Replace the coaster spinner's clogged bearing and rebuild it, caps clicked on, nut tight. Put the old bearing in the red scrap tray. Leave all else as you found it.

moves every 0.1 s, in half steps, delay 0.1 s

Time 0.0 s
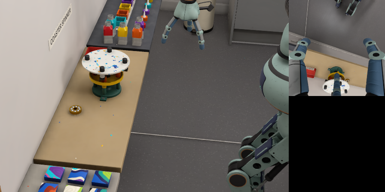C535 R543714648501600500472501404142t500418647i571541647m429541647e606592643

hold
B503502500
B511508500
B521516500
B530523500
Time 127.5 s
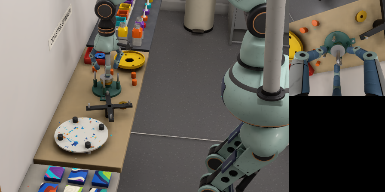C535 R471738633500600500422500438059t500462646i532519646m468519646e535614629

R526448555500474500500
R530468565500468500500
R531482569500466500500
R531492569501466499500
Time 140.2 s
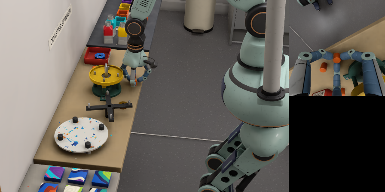C535 R497761641500600500408500461019t500482633i515509633m485509633e533618636

Rt500504500i499500500m501500500
Rt500502498i496498497m504498497
Rt500506495i489494491m511494491
Rt500510492i483490486m517490486
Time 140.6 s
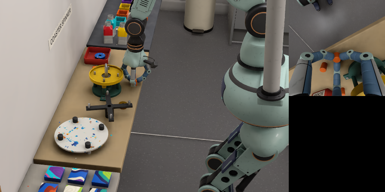C535 R497760641500600500408499461015t500484633i513508633m487508633e533618636

R500488500t500511492i483490486m517490486
R500468500
R496446496501498499500
R488426490
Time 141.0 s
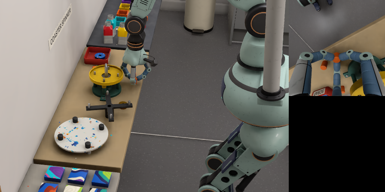C535 R497757641500600500408500461013t500484632i513507632m488507632e534616636

R474416480500496500500
R463420471499492499500
R452428465499490499500
R441434456500488500500
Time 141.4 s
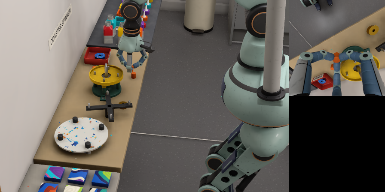C535 R492741637500600500409500458013t500484632i513507632m488507632e543607632

R436450453500488500500
R430464450500488500500
R433484450497488500500
R442508458499490501500
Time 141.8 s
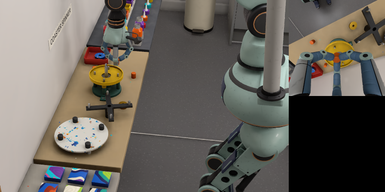C535 R478729627500600501413501450013t500484632i513507632m488507632e542607627

R460528471500492500500
R482542486
R493538495
hold
